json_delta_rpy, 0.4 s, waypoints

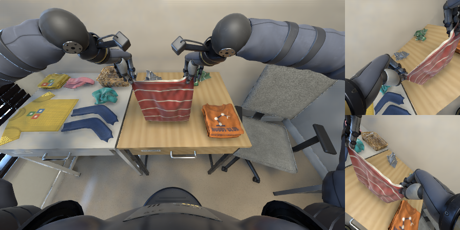R 508 -59 1128, 5 10 -99, 97 23 7, 0, tips 14 47 124, 22 53 126, 3 51 126, -13 47 121, -27 49 109. L 504 153 1135, 4 -10 -99, -98 20 -6, 0, tips 15 -43 124, 22 -50 126, 5 -47 125, -12 -47 122, -28 -49 109. Base. Head 0 52. Camera 125 0 1407, 61 0 -79, 0 -100 0

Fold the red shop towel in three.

{"right": {"position": {"x": 38.5, "y": 1.6, "z": 32.6}, "rotation": {"roll": 0.0, "pitch": -0.8, "yaw": 0.0}, "thumb": {"thumb_x": 5.4, "thumb_y": 34.4, "thumb_z": -20.5}, "index": {"index_x": -3.8, "index_y": -22.8, "index_z": -11.4}, "middle": {"middle_x": 1.9, "middle_y": -11.5, "middle_z": -6.1}, "ring": {"ring_x": 0.0, "ring_y": 0.1, "ring_z": 0.1}, "little": {"little_x": 0.0, "little_y": -0.1, "little_z": 0.0}}, "left": {"position": {"x": 38.4, "y": 2.0, "z": 33.3}, "rotation": {"roll": -0.1, "pitch": -1.1, "yaw": 0.4}, "thumb": {"thumb_x": 5.5, "thumb_y": -35.3, "thumb_z": -21.2}, "index": {"index_x": -3.5, "index_y": 21.7, "index_z": -11.0}, "middle": {"middle_x": -0.3, "middle_y": 10.0, "middle_z": -6.3}, "ring": {"ring_x": 0.0, "ring_y": -0.7, "ring_z": 0.0}, "little": {"little_x": 0.2, "little_y": -0.4, "little_z": 0.0}}, "base": {"forward": 0.1, "left": 0.0, "turn_left": 0.0}, "head": {"pan": -0.1, "tilt": 0.0}}
